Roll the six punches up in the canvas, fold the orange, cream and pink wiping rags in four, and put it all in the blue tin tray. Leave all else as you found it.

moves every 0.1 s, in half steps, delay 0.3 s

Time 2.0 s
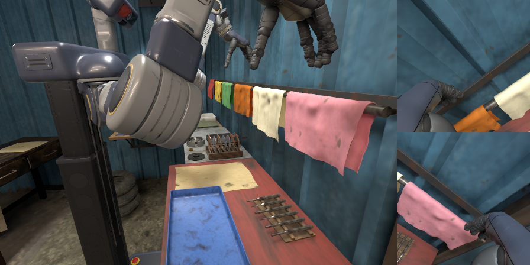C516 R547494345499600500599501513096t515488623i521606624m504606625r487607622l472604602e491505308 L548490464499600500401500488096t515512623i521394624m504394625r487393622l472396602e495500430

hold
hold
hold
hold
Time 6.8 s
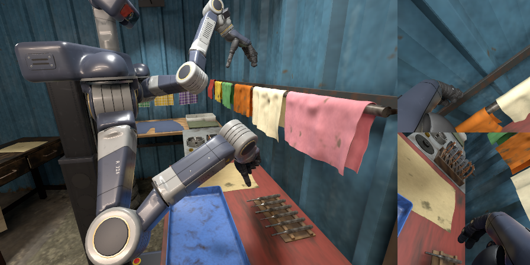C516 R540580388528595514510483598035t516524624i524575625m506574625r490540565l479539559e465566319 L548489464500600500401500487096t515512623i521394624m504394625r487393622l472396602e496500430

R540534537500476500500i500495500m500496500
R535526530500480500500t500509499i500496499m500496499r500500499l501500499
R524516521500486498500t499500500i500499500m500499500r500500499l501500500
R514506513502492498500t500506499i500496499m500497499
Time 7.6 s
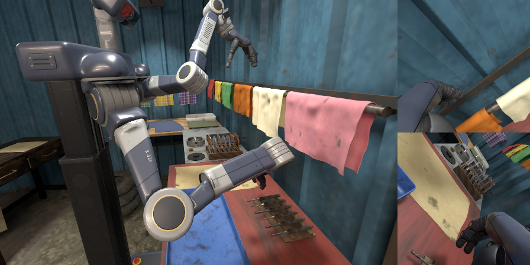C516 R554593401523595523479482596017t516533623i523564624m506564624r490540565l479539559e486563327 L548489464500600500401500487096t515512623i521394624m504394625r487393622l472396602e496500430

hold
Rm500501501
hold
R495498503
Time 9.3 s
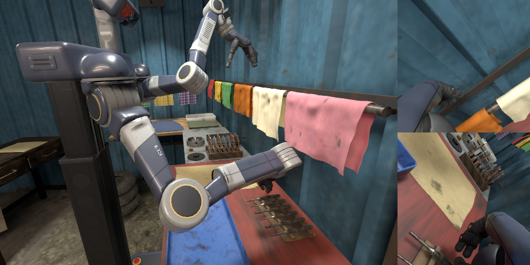C516 R562602403524596517478489597008t516538622i523561624m506561624r490540565l479539558e493560330 L548489464500600500401500487096t515512623i521394624m504394625r487393622l472396602e496500430

R498512502
R498504502500500500500
hold
R498498502
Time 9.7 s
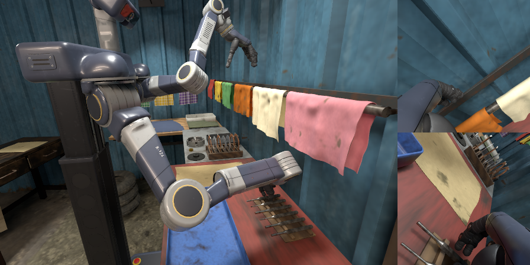C516 R563609403525596516478490597018t515531624i524563625m506564625r490540566l479539560e493562333 L548489464500600500401500487096t515512623i521394624m504394625r487393622l472396602e496500430

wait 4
R498496502
hold
hold
hold
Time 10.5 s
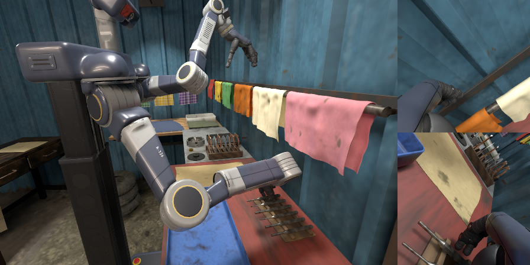C516 R563609403525596516478490597018t515530624i524563625m506564625r490540566l479539560e493562333 L548489464500600500401500487096t515512623i521394624m504394625r487393622l472396602e496500430

R498502502
R498506502
hold
hold
hold
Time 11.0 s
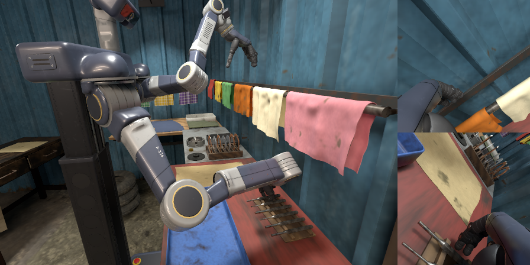C516 R563609403525596516478490597018t515530624i524563625m506564625r490540566l479539560e493562333 L548489464500600500401500487096t515512623i521394624m504394625r487393622l472396602e496500430

Rt500505500i500495500m500496500
hold
Ri500495500m500496500
Rt500504500i500494500m500496500
Rt500504500i500495500m500496500
Rt500499500i499494500m500501500
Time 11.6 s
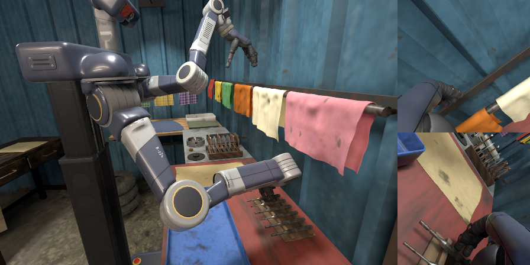C516 R563610403525596516478490597012t515533624i524560626m506561625r490540566l479539560e492563333 L548489464500600500401500487096t515512623i521394624m504394625r487393622l472396602e496500430

Rt501505498i499497499m500499499
Rt502514495i498495497m500495497r500500498l500500498
Rt503522492i498492496m499491496r500500497l501500497
Rt503521492i498491496m499490496
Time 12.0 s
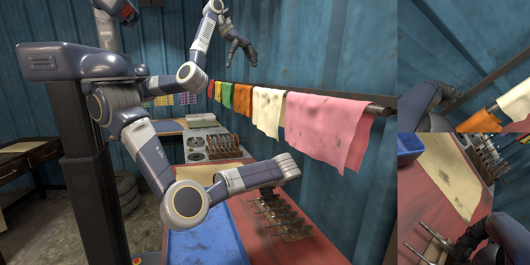C516 R563610403525596516478490597008t515534625i524555626m506558625r490540566l479539560e492563333 L548489464500600500401500487096t515512623i521394624m504394625r487393622l472396602e496500430

Rt502519493r500500497l501501497
Rr500500497
Rl500500498
Rr500500497l500500498
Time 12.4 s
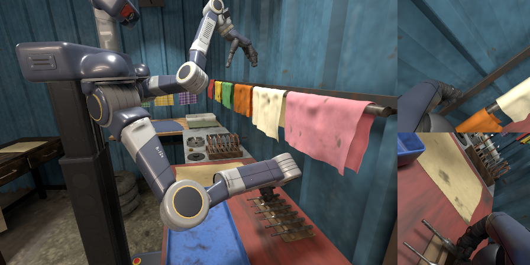C516 R563610403525596516478490597003t515538624i524554625m506558625r490540563l479539557e492563333 L548489464500600500401500487096t515512623i521394624m504394625r487393622l472396602e496500430

hold
R498496502r500501497l500501498
R498492502
R498486502
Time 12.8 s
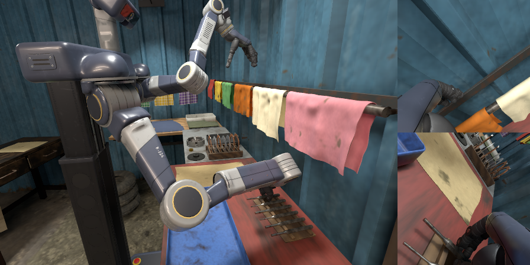C516 R563610403525596516478490597003t515538624i524554625m506558625r490540560l479540554e492563333 L548489464500600500401500487096t515512623i521394624m504394625r487393622l472396602e496500430

R498478502t501518493r499501498l500501498
R498476502
R498482500
R498488500r500502499
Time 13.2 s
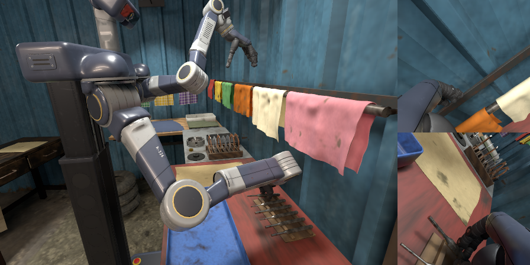C516 R563608403525596516478490597003t515538624i524554625m506558625r490541558l479541552e493562333 L548489464500600500401500487096t515512623i521394624m504394625r487393622l472396602e496500430

R498494502
hold
hold
R491492506500502500500
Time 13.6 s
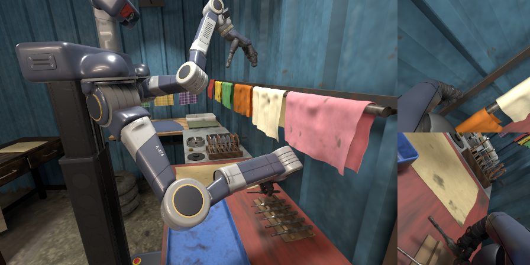C516 R563605403525596516478490597003t515538624i524554625m506558625r490543556l478541551e493561332 L548489464500600500401500487096t515512623i521394624m504394625r487393622l472396602e496500430

R484484509500506500500e496496491
R476476518498514502500
R471470525498520502500
R469472531500524502500
R469476532501528504500
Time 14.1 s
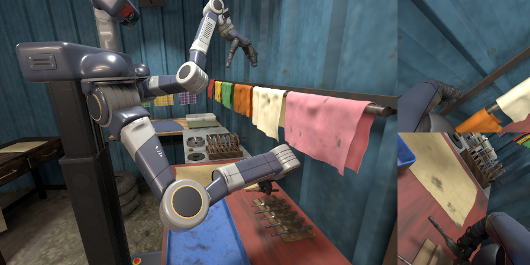C516 R561603404525596515480490597003t515538624i524554625m506558625r490543556l478541551e492561331 L549489464500600500401500487096t515512623i521394624m504394625r487393622l472396602e496500430

R470482535501530504500
R474486536502530502500
R477490534502530502500t500517493i498492497m500490495
R477492532501530504500e496510509
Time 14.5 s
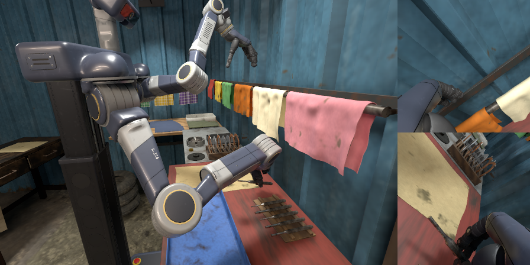C516 R555597411525596510501490599003t515538624i524554625m506558625r490543556l478541551e488564330 L548489464500600500401500488096t515512623i521394624m504394625r487393622l472396602e496500430

R479496533501530504500
R481498533502530502500
R481500533502528502500
R484500529501530504500
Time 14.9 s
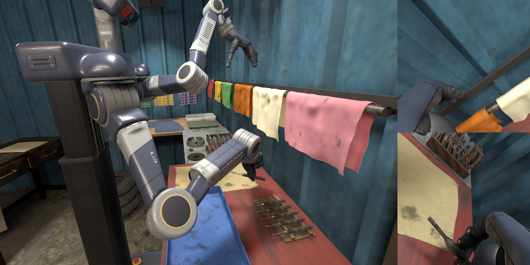C516 R550596417524597505521489597002t515538624i524553625m506558625r490543556l478541551e486566331 L548489464500600500401500487096t515512623i521394624m504394625r487393622l472396602e496500430

R486500530502530502500
R486500530502530502500
R486500530502530502500
R486502528502530502500
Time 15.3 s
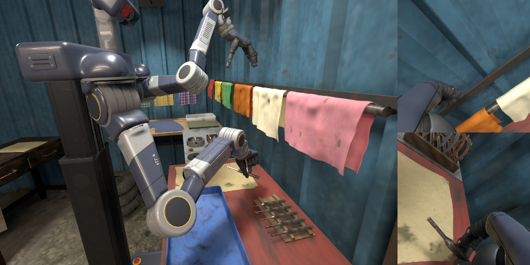C516 R547596423522598501542489590002t515538624i524553625m506558625r490543556l478541551e485570337 L548489464500600500401500487096t515512623i521394624m504394625r487393622l472396602e496500430

R486502528502530502500
R486500528502530502500
R486502530501530504500e517502536
R488502528501530504500
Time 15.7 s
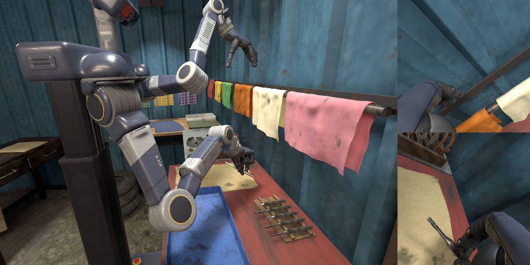C516 R544597430519598497564490576002t515538624i524553625m506558625r490543556l478541551e484575347 L548489464500600500401500487096t515512623i521394624m504394625r487393622l472396602e496500430

R488502528502528502500i499494497
R488502528502528502500
R488502528502530502500
R488502528502530502500
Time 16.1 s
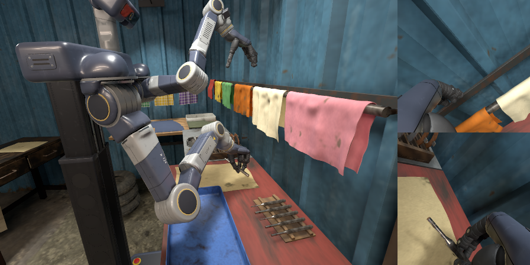C516 R542597435516599494578491562002t515538624i524553625m506558625r490543556l478541551e487576353 L548489464500600500401500487096t515512623i521394624m504394625r487393622l472396602e496500430

R488504528502530502500
R488506528502530502500
R488512528502528500500
R490520531502528500500
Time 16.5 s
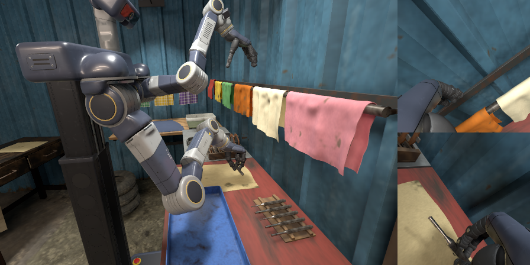C516 R539598442512599492591492540002t515538623i524553624m506558625r490543556l478541551e491575365 L548489464500600500401500487096t515512623i521394624m504394625r487393622l472396602e496500430

R491532527504526501500
R491538523502520500500
R493534513502512500500
R497522505e501498504
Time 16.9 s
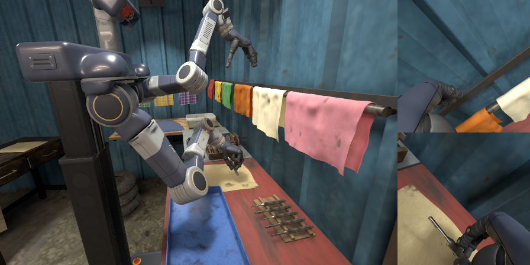C516 R537601448509599491597493521002t515538623i524553624m506558625r490543556l478541551e492574372 L548489464500600500401500487096t515512623i521394624m504394625r487393622l472396602e496500430

R498512500500502500500
Rt500517493i498494498m499489494
hold
hold
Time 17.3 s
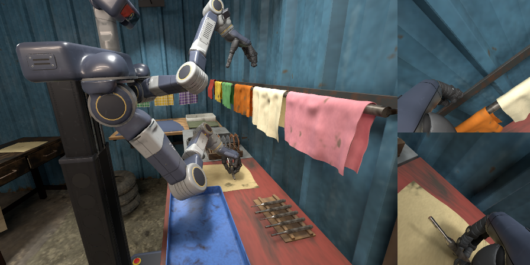C516 R536608451508599492599493511002t515538623i524553624m506558625r490543556l478541551e492574376 L548489464500600500401500487096t515512623i521394624m504394625r487393622l472396602e496500430

R498498502498500500500
R498500502496500499500
R498500502490500498500
R498500502484500499500
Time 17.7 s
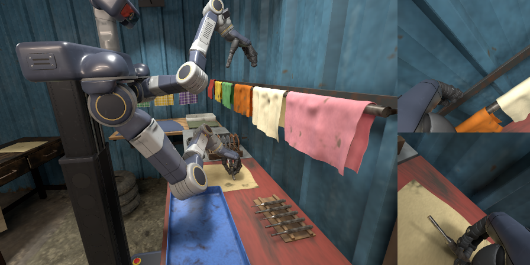C516 R536609451508599492599493510002t515538623i524554625m506558624r490543556l478541551e492574376 L548489464500600500401500488096t515512623i521394624m504394625r487393622l472396602e496500430

R499502504482502498500
R499502504480502498500
R497502504478502498500
R498504502480500498500
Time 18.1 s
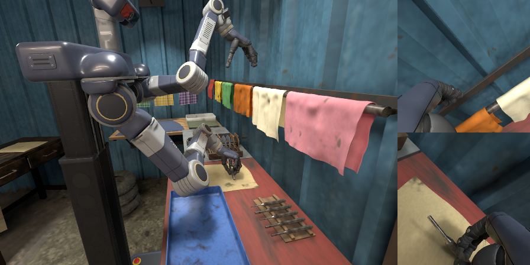C516 R536609451508598483599493511002t515538623i524554625m506557624r490543556l478541551e494572381 L548489464500600500401500487096t515512623i521394624m504394625r487393622l472396602e496500430

R498504502482500498500
R498502502484502499500
R498502502488502498500
R498500500492500498500
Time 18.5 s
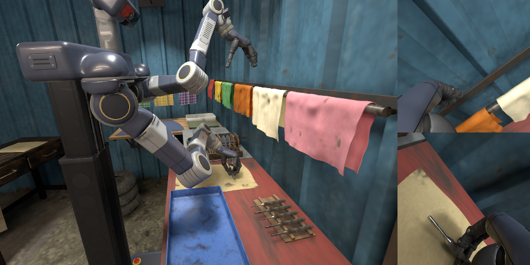C516 R536610451510595469599493510002t515538623i524554625m506557624r490543556l478541551e496569386 L548489464500600500401500487096t515512623i521394624m504394625r487393622l472396602e496500430

hold
hold
hold
hold
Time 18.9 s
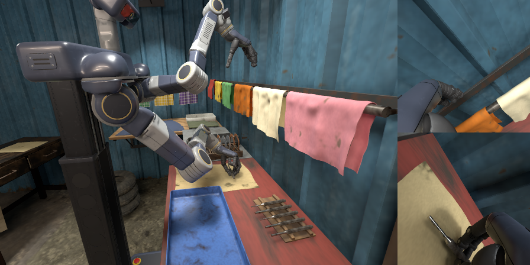C516 R536611451510591460599493510002t515538623i524554625m506557624r490543556l478541551e496567390 L548489464500600500401500487096t515512623i521394624m504394625r487393622l472396602e496500430

Rt499517494
R498500498
hold
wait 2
R498500500t504513494i498493497m500496499
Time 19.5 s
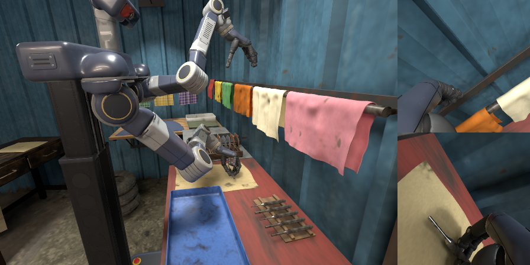C516 R536611451510591460599493510002t514538624i523553625m506557624r490543556l478541551e496567390 L548489464500600500401500487096t515512623i521394624m504394625r487393622l472396602e496500430

R498502500
R498502500m500495499
hold
hold
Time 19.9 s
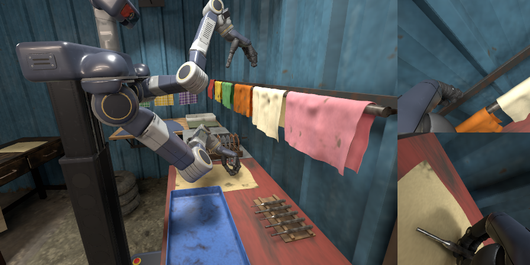C516 R536611451510591460599493511000t513545622i523551624m506553622r490543556l478541551e496567390 L548489464500600500401500487096t515512623i521394624m504394625r487393622l472396602e496500430

R498500500t502506498i500496499m500498499
Rt500501500i500499500m500501500
Rt500499500i500502500m500502500
Rt500498500i500504500m500503500
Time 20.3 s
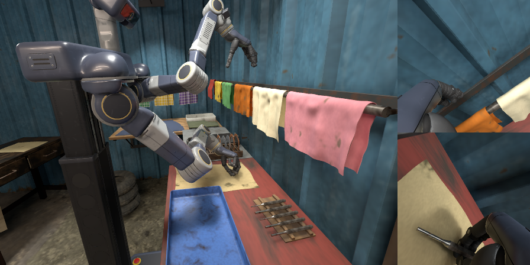C516 R536611451510591460599493511000t514545622i522551624m506553623r490543556l478541551e496567390 L548489464500600500401500487096t515512623i521394624m504394625r487393622l472396602e496500430

Rt500497500i500505500m500504500
Rt501491501i501511501m500507501r500499502l501498502
Rt501490502i501513502m500509502r500498506l500498505
Rt501491502i501513502m500508502r500498504l500499504
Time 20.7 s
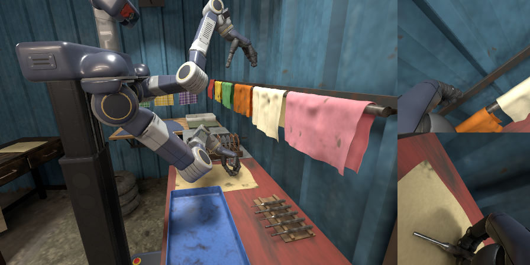C516 R536611451510591460599493511000t513543622i522552624m506555623r490543556l478541551e496567390 L548489464500600500401500487096t515512623i521394624m504394625r487393622l472396602e496500430

Rt501494501i501511502r500497504l500501504
Ri501508501m500500501r500499505l501500504
Rm500498500l501499504
hold
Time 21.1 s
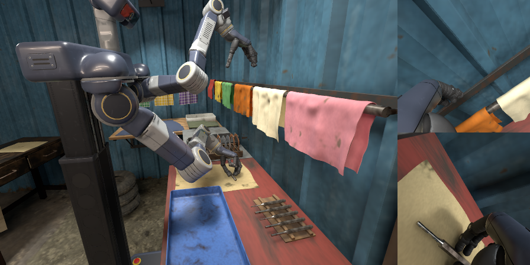C516 R536611451511591460599493511017t514532624i523564625m506565625r490541560l478540555e496567390 L548489464500600500401500487096t515512623i521394624m504394625r487393622l472396602e496500430

Ri501502501r500500502
Ri501501501r500500501
Ri501500501
R498498500i501499501
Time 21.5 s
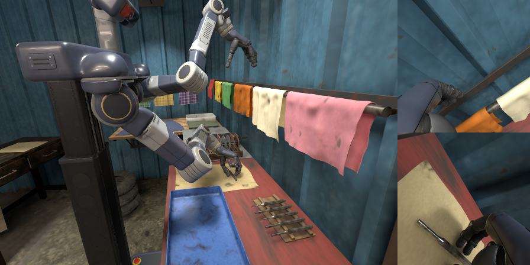C516 R536611451511591460599493511021t515530624i524568625m506564625r490540566l479539559e496567390 L548489464500600500401500487096t515512623i521394624m504394625r487393622l472396602e496500430

R498490500i501499501
R498478498i500498500
R499464496502496498500i499497499
R500464490506492499500
R504472482511486498500
R505480476515482497500i500499500e500516441
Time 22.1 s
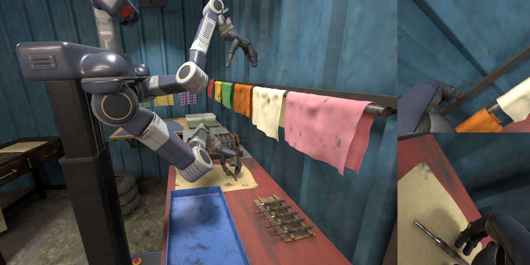C516 R537608451511591460599493511020t515530624i525566626m506564625r490540566l479539559e497567389 L549489464500600500401500487096t515512623i521394624m504394625r487393622l472396602e496500430

R505484476515480497500
R502486478513482498500
R502488480513484498500
R501490486511488498500
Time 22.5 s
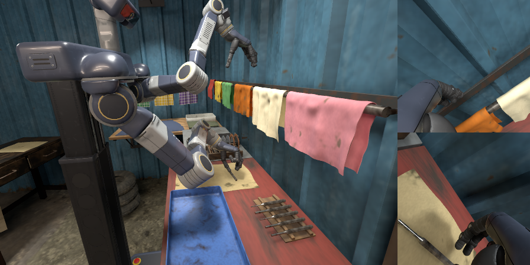C516 R538603448515594469598490520020t515530624i524564625m506564625r490540566l479539559e497569381 L548489464500600500401500488096t515512623i521394624m504394625r487393622l472396602e496500430

R500494492506492499500
R499496496502496498500
hold
hold
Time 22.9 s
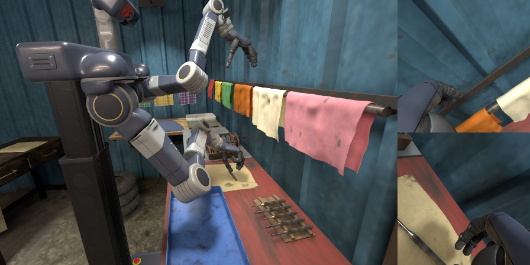C516 R539600444520596481594487531019t515530624i524564626m506564625r490540566l479539559e494573369 L548489464500600500401500488096t515512623i521394624m504394625r487393622l472396602e496500430

R499498494500496500500
R501498486500492500500
R501498476502486500500
R503498466504482499500
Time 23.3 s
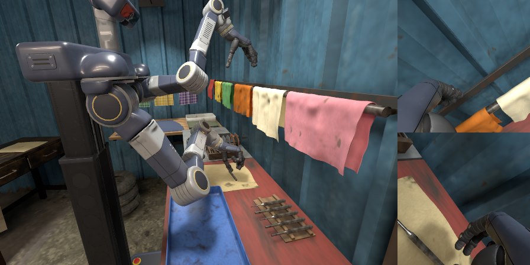C516 R539600444521596482594486532019t515530624i524564626m506564625r490540566l479539559e493573369 L548489464500600500401500487096t515512623i521394624m504394625r487393622l472396602e496500430

R505496456504476499500e466512436
R504496450502472498500e459510430
R506496450504470499500e452508433
R506496450504470499500e456504436
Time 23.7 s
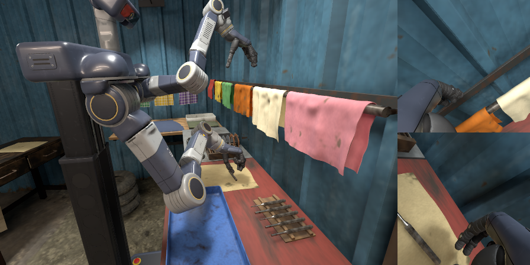C516 R539600439523596485590485541019t515530624i524564626m506564625r490540566l479539559e489576361 L548489464500600500401500488096t515512623i521394624m504394625r487393622l472396602e496500430

R508496451505472497500e463494433
R508496451505472497500
R508498449504472499500
R511498447504470499500
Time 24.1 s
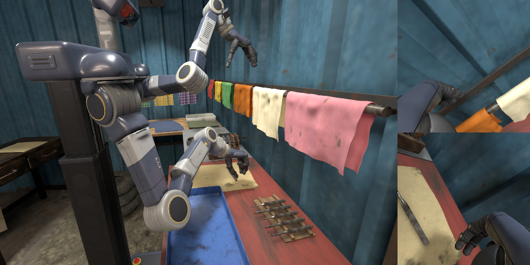C516 R541599428526596494579483559019t515530624i524564626m506564625r490540566l479539559e479578346 L548489464500600500401500488096t515512623i521394624m504394625r487393622l472396602e496500430

R511498447504470499500
R510498449502470500500
R510498449504470501500
R510500449504470501500
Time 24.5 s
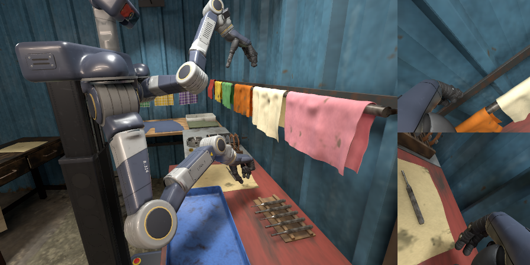C516 R543599418528596503563479575019t515530624i524564626m506564625r490540566l479539559e474572330 L548489464500600500401500488096t515512623i521394624m504394625r487393622l472396602e496500430

R511500447504472501500
R515498446502472500500e508440463
R517498444502472500500e489486485
R517498444504470501500
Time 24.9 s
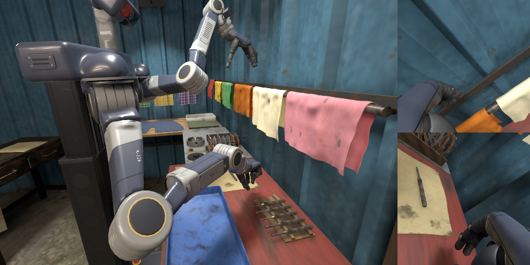C516 R546599406527596512545477586019t515530624i524564626m506564625r490540566l479539559e477555314 L548489464500600500401500488096t515512623i521394624m504394625r487393622l472396602e496500430

R519498445504470501500
R522500443502470502500
R528504440500468502500
R533506439500468502500
